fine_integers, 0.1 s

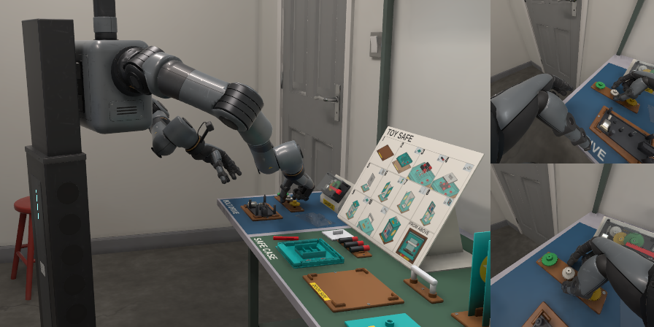R 542 -221 22, -6 50 -87, 100 -1 -7, 20, tips 17 21 123, 26 71 125, 6 44 75, -13 40 67. L 387 -111 90, 32 -48 -81, -77 -63 7, 96, tips 17 13 122, 29 -106 123, 6 -107 125, -18 -107 121. Base. Camera -514 -1567 508, 54 82 -21, 84 -55 0
54230,-22121,2237,-19317,-18766,-4368,2022,1668,2085,12325,2573,7131,12501,560,4385,7513,-1310,4017,6682,38685,-11098,9017,24736,-11352,7450,9600,1687,1265,12195,2906,-10599,12349,560,-10690,12459,-1799,-10703,12099,0,0,0

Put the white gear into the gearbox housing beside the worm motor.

54227,-22148,2234,-19324,-18764,-4361,1351,1668,2585,12325,2473,6631,12501,560,4386,7524,-1311,4017,6693,38697,-11089,9011,24736,-11351,7450,9600,1684,1262,12196,2905,-10594,12350,560,-10686,12460,-1800,-10704,12098,-1,0,-1
